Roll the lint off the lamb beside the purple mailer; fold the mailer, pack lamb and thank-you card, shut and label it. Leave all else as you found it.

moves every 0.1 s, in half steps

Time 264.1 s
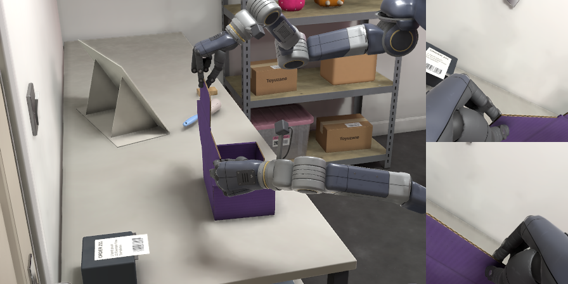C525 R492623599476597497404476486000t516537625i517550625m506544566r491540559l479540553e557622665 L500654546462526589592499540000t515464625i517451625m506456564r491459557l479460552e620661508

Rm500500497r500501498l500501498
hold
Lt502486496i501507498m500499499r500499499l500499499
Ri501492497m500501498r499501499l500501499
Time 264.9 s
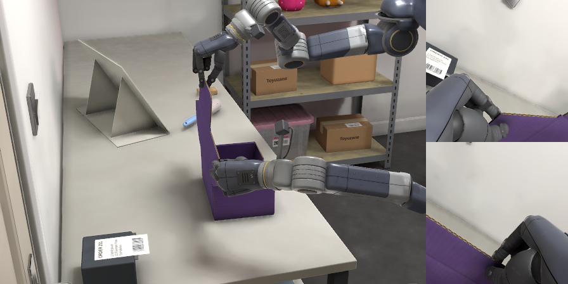C525 R492623599476597497404476486000t516536625i517549625m506545562r490542556l478542551e557622665 L500654546462526589592500540000t515462624i517449626m506455562r490458556l478458551e620661508

hold
R501500504 L501498504
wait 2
R515504506498500518500
R531506508495500534500
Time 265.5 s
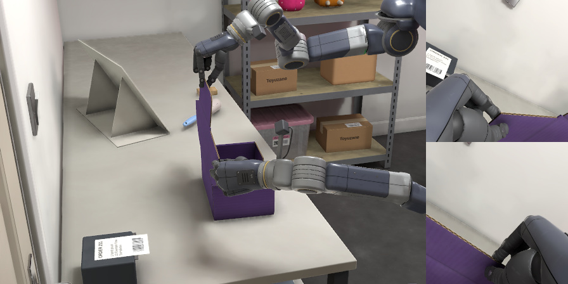C525 R493623599471596496405471487000t516536625i517550625m506545562r490543556l478542551e558624667 L500654546462526589592500540000t515462624i517449626m506455562r490458556l478458551e620661508

R539510509495500538500
R537514509495500538500
R535520509495500538500t501514495i501492497e521552541
R531526506493500537500
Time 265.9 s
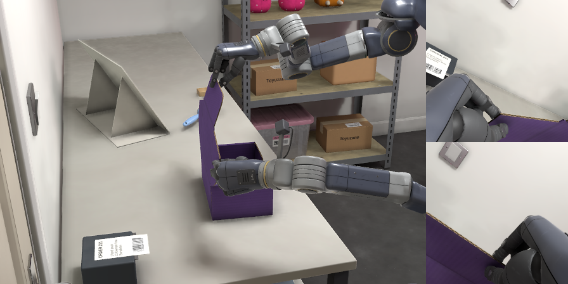C525 R499624600448585493416448488000t516536625i517550625m506545562r490543556l478542551e561635676 L501654546462526589592500540000t515462624i517449626m506455562r490458556l478458551e620661508

R529530508495500538500
R527534508495500536500
R523538507495500536500
R519542507495500538500e540558530
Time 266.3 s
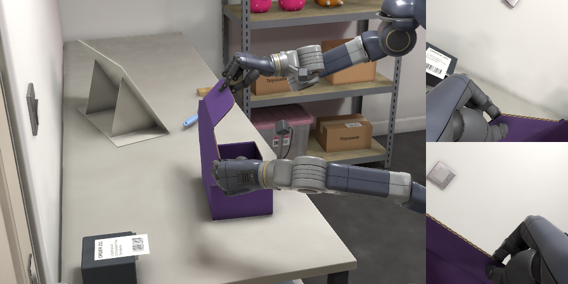C525 R506628601424564489436423491000t516538624i517551625m506545562r490543556l478542551e568647682 L500654546462526589592500540000t515462624i517449626m506455562r490458556l478458551e620661508

R517542506495500538500e541552528 Lt503488495i502510496r500499500
R515542506495500536500e541548522
R511542506495500536500e538542517
R506544503495500538500e533534512
